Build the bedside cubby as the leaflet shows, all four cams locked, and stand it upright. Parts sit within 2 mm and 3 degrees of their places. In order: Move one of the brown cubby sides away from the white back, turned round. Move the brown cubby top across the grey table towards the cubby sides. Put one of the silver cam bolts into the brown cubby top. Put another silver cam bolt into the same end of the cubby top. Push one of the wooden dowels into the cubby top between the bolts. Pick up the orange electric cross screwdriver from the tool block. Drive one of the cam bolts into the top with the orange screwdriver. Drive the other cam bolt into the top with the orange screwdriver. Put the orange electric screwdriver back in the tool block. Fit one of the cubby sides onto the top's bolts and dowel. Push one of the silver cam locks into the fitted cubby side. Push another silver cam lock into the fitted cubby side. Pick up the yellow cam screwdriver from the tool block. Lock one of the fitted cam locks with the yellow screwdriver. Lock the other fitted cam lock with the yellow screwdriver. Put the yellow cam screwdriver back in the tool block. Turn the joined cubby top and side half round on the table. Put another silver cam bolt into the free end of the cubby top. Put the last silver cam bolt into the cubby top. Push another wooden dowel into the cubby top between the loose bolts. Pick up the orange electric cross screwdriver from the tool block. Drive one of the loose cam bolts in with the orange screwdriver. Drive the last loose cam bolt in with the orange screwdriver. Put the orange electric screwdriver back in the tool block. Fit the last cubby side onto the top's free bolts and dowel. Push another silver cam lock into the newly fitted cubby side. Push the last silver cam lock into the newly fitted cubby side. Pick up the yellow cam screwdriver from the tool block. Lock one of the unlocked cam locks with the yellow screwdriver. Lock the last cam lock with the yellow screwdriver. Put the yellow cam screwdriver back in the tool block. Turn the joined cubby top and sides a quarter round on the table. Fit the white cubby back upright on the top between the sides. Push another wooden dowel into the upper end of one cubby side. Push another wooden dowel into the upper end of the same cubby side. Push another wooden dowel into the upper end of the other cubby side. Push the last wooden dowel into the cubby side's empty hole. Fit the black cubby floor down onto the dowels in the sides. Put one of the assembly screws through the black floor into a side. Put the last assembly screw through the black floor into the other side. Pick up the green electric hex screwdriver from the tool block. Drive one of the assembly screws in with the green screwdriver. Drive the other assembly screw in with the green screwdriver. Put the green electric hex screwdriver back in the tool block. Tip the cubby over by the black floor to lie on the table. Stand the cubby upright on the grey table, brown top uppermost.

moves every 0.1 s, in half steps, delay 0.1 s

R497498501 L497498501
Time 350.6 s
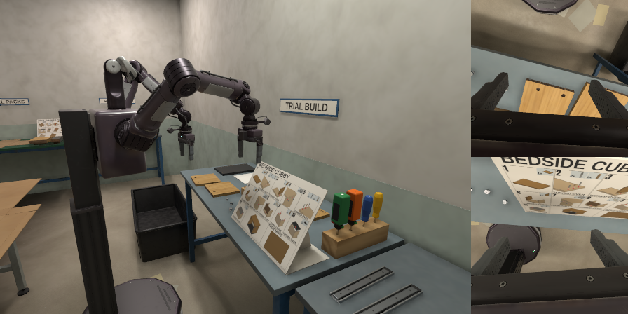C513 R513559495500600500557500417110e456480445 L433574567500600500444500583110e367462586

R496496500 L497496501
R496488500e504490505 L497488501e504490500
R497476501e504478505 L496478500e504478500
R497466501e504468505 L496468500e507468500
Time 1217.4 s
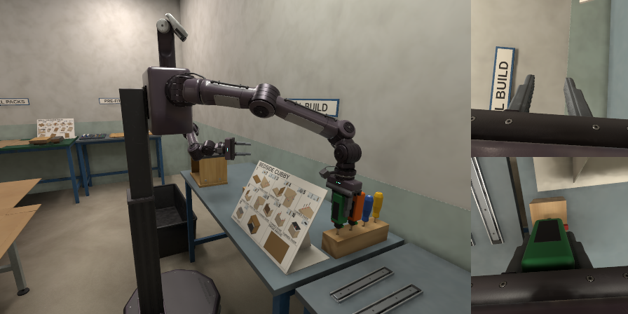C513 R591596446498600498459501591042e521498459 L519559552599500490500600500040e427547628

R494496502502500498528
hold
hold
hold
hold
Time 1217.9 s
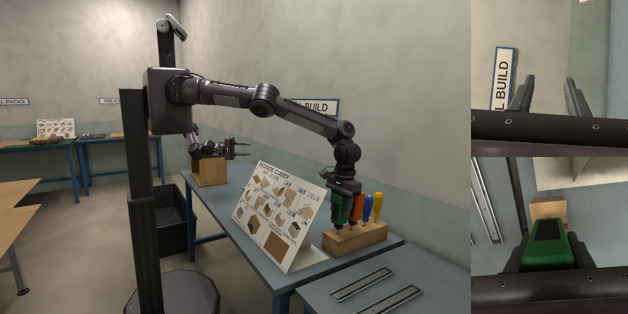C513 R591595446499600499459500591055e521497458 L519559552599500490500600500040e427547628

hold
R494496500
R494482500
R494464502
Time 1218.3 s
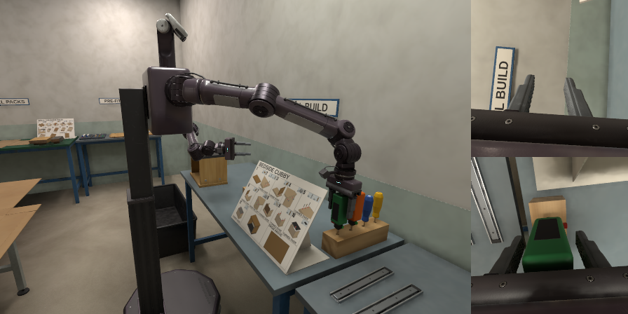C513 R591595446499600499459500591070e521497458 L519559552599500490500600500040e427547628

R492446502
R492434502
R494428500
R494428500
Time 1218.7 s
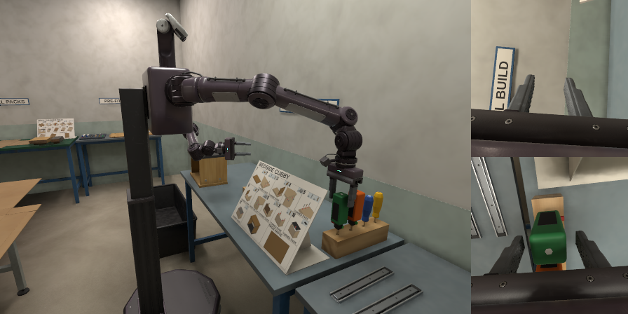C513 R591583446499600499459500591070e520490454 L519559552599500490500600500040e427547628

R494442502
R494460502
R494478502
hold
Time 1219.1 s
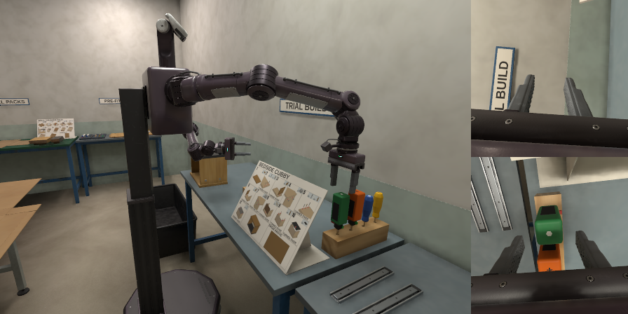C513 R591572446499600499459500591070e519484452 L519559552599500490500600500040e427547628

hold
hold
B498503504
B491512518
B481525536
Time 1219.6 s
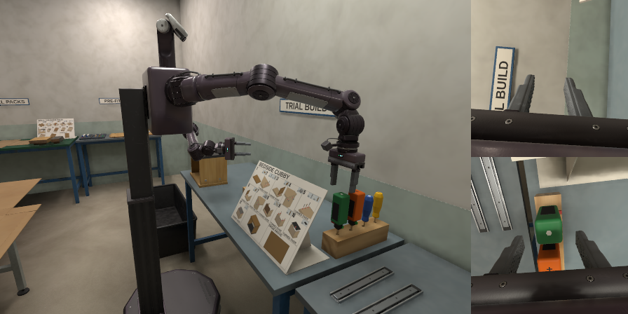C513 R591572447499600499459500591070e518483452 L519559552599500490500600500040e426547628

R486488510 B472535551
B467540558
B467540558
B472535551
